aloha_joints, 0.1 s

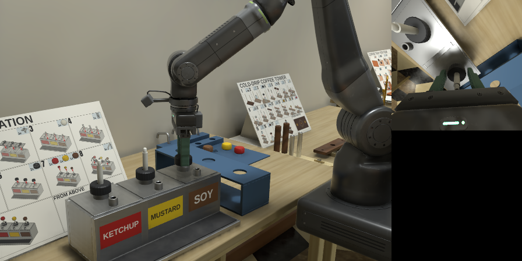R joints -50 32 95 0 53 -2, 395 300 151, 0 0 -100, 79 -61 0, 52. Torso joints 438. Base. Camera -300 997 503, 66 -70 -28, -73 -69 1
[-0.875, 0.554, 1.656, 0.002, 0.928, -0.040, 0.47, 0.438, 0.000, 0.000, 0.000]

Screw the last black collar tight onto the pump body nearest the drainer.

[-0.873, 0.557, 1.654, 0.002, 0.929, -0.521, 0.47, 0.438, 0.000, 0.000, 0.000]
